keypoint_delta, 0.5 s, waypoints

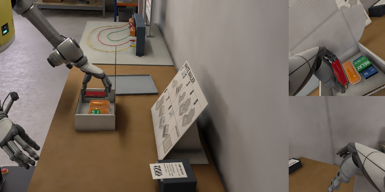R -306 623 801, 74 67 -6, 19 -30 -94, 104, tips 9 -10 133, 25 112 135, 7 113 135, -11 113 131. L -188 662 1300, -1 100 1, -100 -1 -9, 85, tips 10 2 134, 25 -99 136, 7 -100 135, -12 -96 131. Base. Camera 779, 2 46 89, 100 -5 0

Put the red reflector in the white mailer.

R500500500500500500500501500i500500500m500500500r500500500 L509503416516499501487499495t497479501i499514500m500507500r500500500 B500500500
